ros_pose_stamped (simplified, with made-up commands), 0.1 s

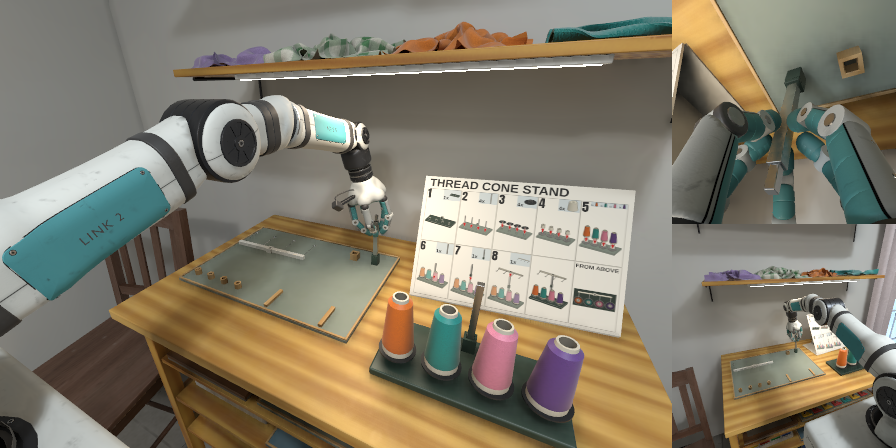R 829 -89 120, 11 -23 -97, 97 22 6, 21, tips 0 -18 147, 17 -5 147, 11 15 147, -11 15 147, -17 -5 147. Base. Camera 106 -348 490, 80 42 -42, 45 -89 -3
pose: {position: {x: 0.8287, y: -0.0888, z: 0.1195}, orientation: {x: 0.623, y: 0.771, z: -0.054, w: 0.118}}
gripper: {position: 0.0209}
thumb: {thumb_x: 0.0000, thumb_y: -0.0175, thumb_z: 0.1469}
index: {index_x: 0.0166, index_y: -0.0051, index_z: 0.1473}
middle: {middle_x: 0.0111, middle_y: 0.0155, middle_z: 0.1467}
ring: {ring_x: -0.0111, ring_y: 0.0151, ring_z: 0.1468}
little: {little_x: -0.0173, little_y: -0.0054, little_z: 0.1471}
base: {forward: 0.0000, left: 0.0000, turn_left: 0.000}

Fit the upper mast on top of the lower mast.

pose: {position: {x: 0.8294, y: -0.0884, z: 0.1140}, orientation: {x: 0.623, y: 0.771, z: -0.053, w: 0.119}}
gripper: {position: 0.0119}
thumb: {thumb_x: 0.0000, thumb_y: -0.0125, thumb_z: 0.1469}
index: {index_x: 0.0107, index_y: -0.0032, index_z: 0.1473}
middle: {middle_x: 0.0081, middle_y: 0.0115, middle_z: 0.1467}
ring: {ring_x: -0.0081, ring_y: 0.0111, ring_z: 0.1468}
little: {little_x: -0.0113, little_y: -0.0034, little_z: 0.1471}
base: {forward: 0.0002, left: -0.0001, turn_left: 0.000}
